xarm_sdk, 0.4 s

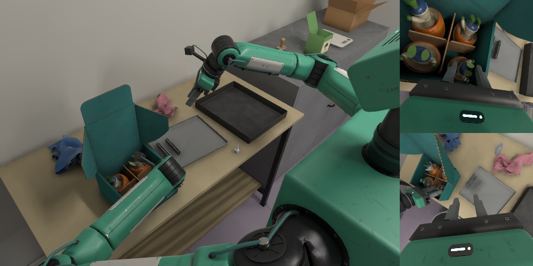R 640 -86 309, 34 33 -88, 65 -76 -3, 35. L 583 105 108, 60 -22 -77, 10 -94 34, 45. Base. Camera 31 467 906, 52 -52 -68, -68 -74 4
right.set_servo_cartesian([640.3, -85.7, 308.8, -177.9, -28.1, 39.9])
right.set_gripper_position(273)
left.set_servo_cartesian([583.0, 105.4, 108.5, 156.4, -32.5, 19.3])
left.set_gripper_position(349)
base.move(0.0, 0.0, 0.0)

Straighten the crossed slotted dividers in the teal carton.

right.set_servo_cartesian([640.1, -85.6, 308.9, -177.9, -28.2, 39.9])
left.set_servo_cartesian([580.4, 115.0, 134.1, 156.3, -32.5, 19.0])
